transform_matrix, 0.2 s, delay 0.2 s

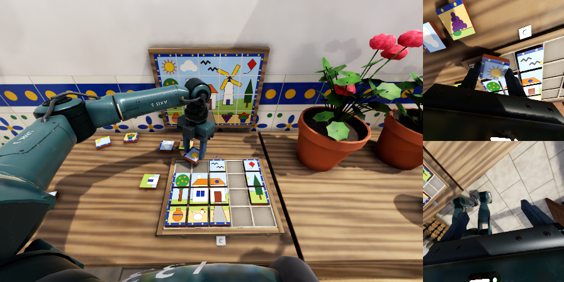R 303 -286 1081, 0 0 -100, 0 -100 0, 110. L 487 246 864, -16 4 -99, -19 -98 -1, 51. Base. Head 22 41. Camera 107 31 1295, 70 28 -66, 37 -93 0
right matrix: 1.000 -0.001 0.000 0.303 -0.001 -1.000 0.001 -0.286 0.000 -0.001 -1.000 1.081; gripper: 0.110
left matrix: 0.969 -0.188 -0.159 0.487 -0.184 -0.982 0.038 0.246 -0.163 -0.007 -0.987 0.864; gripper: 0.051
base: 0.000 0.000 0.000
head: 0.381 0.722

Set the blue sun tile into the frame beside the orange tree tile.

right matrix: 1.000 -0.001 0.001 0.303 -0.001 -1.000 0.000 -0.286 0.001 0.000 -1.000 1.081
left matrix: 0.928 0.339 -0.154 0.455 0.336 -0.941 -0.049 0.271 -0.162 -0.007 -0.987 0.854; gripper: 0.043
base: 0.000 0.000 -0.001
